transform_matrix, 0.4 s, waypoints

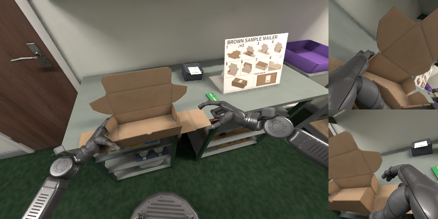R 419 -144 959, -7 86 -50, 97 18 16, 84, tips 15 -2 124, 24 96 125, 7 97 125, -10 40 66, -21 39 60. L 373 211 894, 30 -95 -4, -95 -30 -2, 96, tips 21 35 110, 19 -132 105, 4 -131 108, -13 -131 105, -31 -125 84. Base. Head 3 45. Camera 97 3 1358, 66 4 -75, 6 -100 0
right matrix: -0.229 0.971 -0.075 0.419 0.472 0.178 0.863 -0.144 0.851 0.162 -0.499 0.959; gripper: 0.084; thumb: 0.015 -0.002 0.124; index: 0.024 0.096 0.125; middle: 0.007 0.097 0.125; ring: -0.010 0.040 0.066; little: -0.021 0.039 0.060
left matrix: -0.008 -0.954 0.299 0.373 -0.043 -0.298 -0.954 0.211 0.999 -0.020 -0.039 0.894; gripper: 0.096; thumb: 0.021 0.035 0.110; index: 0.019 -0.132 0.105; middle: 0.004 -0.131 0.108; ring: -0.013 -0.131 0.105; little: -0.031 -0.125 0.084
base: 0.000 0.000 0.000
head: 0.055 0.790

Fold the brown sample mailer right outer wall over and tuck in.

right matrix: -0.502 0.864 0.030 0.412 0.491 0.256 0.833 -0.169 0.712 0.433 -0.553 0.941; gripper: 0.083; index: 0.024 0.097 0.125; middle: 0.007 0.096 0.125
left matrix: 0.005 -0.954 0.301 0.373 0.002 -0.301 -0.954 0.210 1.000 0.005 0.000 0.888; thumb: 0.020 0.034 0.111; index: 0.020 -0.127 0.109; ring: -0.013 -0.131 0.104; little: -0.031 -0.126 0.083
